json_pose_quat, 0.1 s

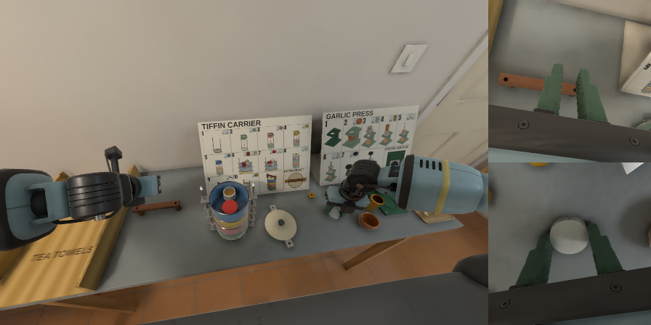R 429 -377 15, 0 0 -100, -31 -95 0, 41. L 517 228 172, 68 0 -74, -1 -100 -1, 17. Base. Head -7 45. Camera 179 -10 568, 70 -9 -71, -13 -99 0
{"right": {"position": [0.429, -0.377, 0.015], "rotation": [0.001, 0.988, -0.156, 0.002], "gripper": 0.041}, "left": {"position": [0.517, 0.228, 0.172], "rotation": [0.003, -0.931, 0.004, -0.364], "gripper": 0.017}, "base": [0.000, 0.000, 0.000], "head": [-0.128, 0.784]}

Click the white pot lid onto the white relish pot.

{"right": {"position": [0.429, -0.377, 0.021], "gripper": 0.031}}
